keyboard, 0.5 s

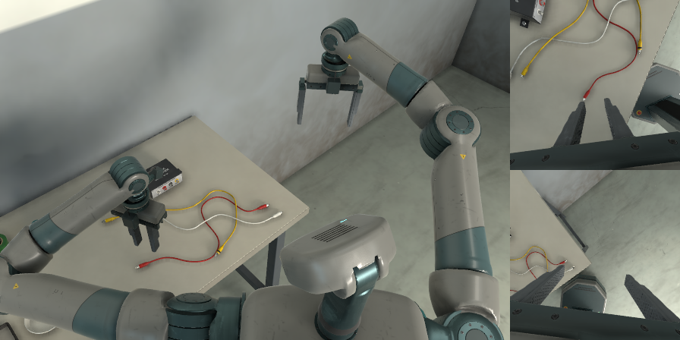R 217 828 980, 0 100 0, 100 0 -4, 128. L -256 1018 692, 0 100 0, 94 0 -35, 40. Camera 1943, 2 73 69, 100 -3 0

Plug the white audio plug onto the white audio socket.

R> d73 s10 L> d114 f9 w62 e12
